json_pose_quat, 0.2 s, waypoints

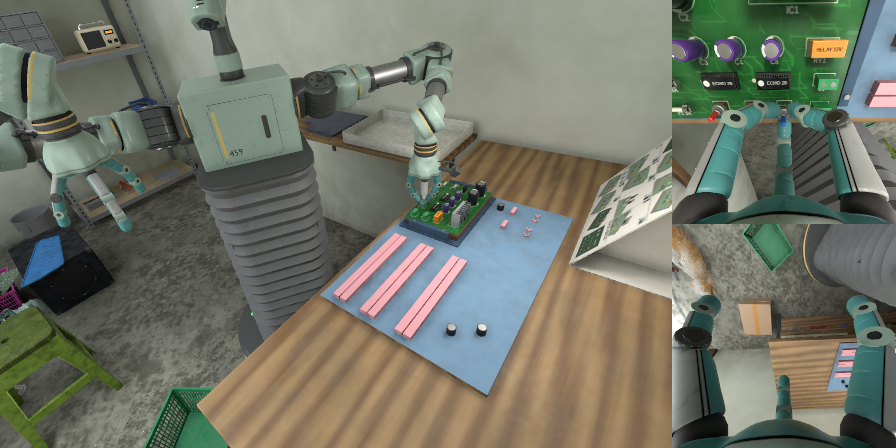R 354 -281 318, 0 0 -100, 0 100 0, 142, tips 0 -82 147, 71 41 147, -71 41 147. L 246 440 65, 0 0 -100, 89 -46 0, 10, tips 0 13 146, 11 -7 147, -11 -6 146. Base. Camera 996 19 624, -79 16 -59, 28 95 -12
{"right": {"position": [0.354, -0.281, 0.318], "rotation": [0.001, 0.000, -1.000, 0.000], "gripper": 0.142, "thumb": [0.000, -0.082, 0.147], "index": [0.071, 0.041, 0.147], "middle": [-0.071, 0.041, 0.147]}, "left": {"position": [0.246, 0.440, 0.065], "rotation": [0.001, -0.855, -0.519, 0.000], "gripper": 0.010, "thumb": [0.000, 0.013, 0.146], "index": [0.011, -0.007, 0.147], "middle": [-0.011, -0.006, 0.146]}, "base": [0.000, 0.000, 0.000]}

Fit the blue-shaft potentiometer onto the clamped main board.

{"left": {"position": [0.247, 0.439, 0.062], "rotation": [0.012, -0.843, -0.538, -0.029], "gripper": 0.000, "thumb": [0.000, 0.002, 0.141], "index": [-0.003, 0.003, 0.138], "middle": [0.001, 0.001, 0.140]}}
